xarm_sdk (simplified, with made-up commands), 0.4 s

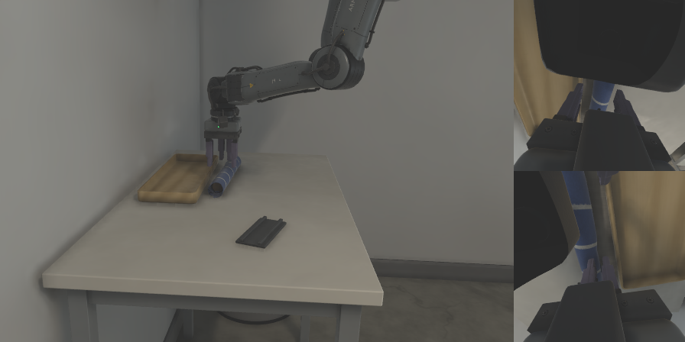R 405 -116 50, 0 0 -100, 100 -3 0, 14. L 400 7 60, 0 1 -100, -100 3 0, 59. Base. Camera 236 1229 374, 5 -96 -26, -100 -6 3
right.set_servo_cartesian([405.4, -116.1, 49.8, -180.0, -0.1, 88.3])
right.set_gripper_position(126)
left.set_servo_cartesian([400.2, 7.2, 59.7, -179.7, 0.3, -91.9])
left.set_gripper_position(530)
base.move(0.0, 0.0, 0.0)

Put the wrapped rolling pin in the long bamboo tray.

right.set_servo_cartesian([407.8, -115.9, 48.9, -180.1, -0.2, 88.3])
left.set_servo_cartesian([399.2, 8.2, 59.2, -179.8, 0.3, -91.9])
base.move(-0.1, 0.0, 0.0)
